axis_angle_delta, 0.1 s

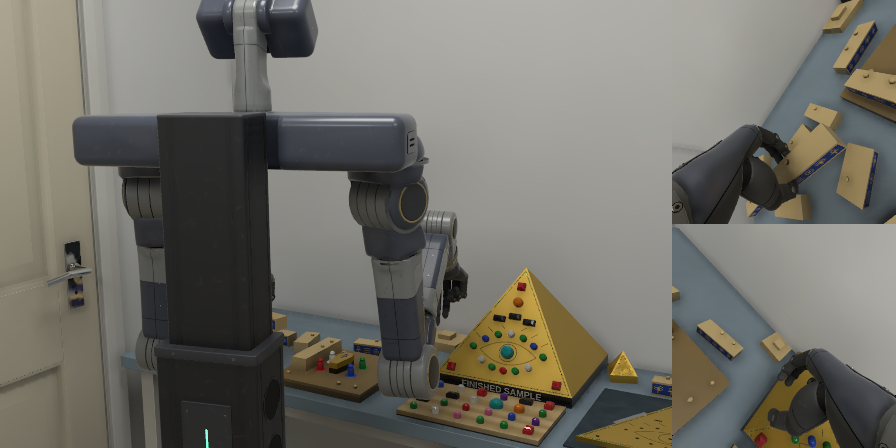R 442 -227 931, 0 0 -100, 100 0 0, 40, tips 15 19 125, 23 74 125, 7 74 125, -10 40 66, -21 39 60. L 473 207 900, 10 24 -97, -92 39 0, 30, tips 15 -24 125, 24 -69 126, 7 -69 125, -10 -43 56, -22 -42 51. Base. Camera -1164 -520 1423, 94 30 -18, 30 -95 -2

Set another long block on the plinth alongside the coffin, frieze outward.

right position: 0.0 0.0 0.0; gripper: 4.0; thumb: 0.0 0.0 0.0; index: 0.0 0.0 0.0; middle: 0.0 0.0 0.0; little: -0.1 0.0 -0.1
left position: -0.1 -4.3 -0.1; rotation: 0.00 0.00 -1.00 22.0; gripper: 1.5; thumb: 0.3 -2.2 -0.6; index: -0.2 1.2 -0.3; middle: -0.1 0.9 -0.3; ring: 0.0 0.0 0.0; little: 0.0 0.0 0.0
